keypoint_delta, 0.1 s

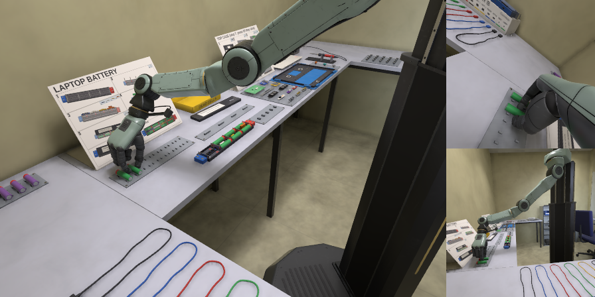R -306 551 767, -1 100 -1, -63 -1 -78, 6, tips 20 38 149, 21 74 150, 8 52 90, -13 49 80. Base. Camera 1334, -1 54 84, 100 2 0

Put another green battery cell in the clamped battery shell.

R500501499496500496503500505t500504499i500496500m500499500r500500499 B500500500
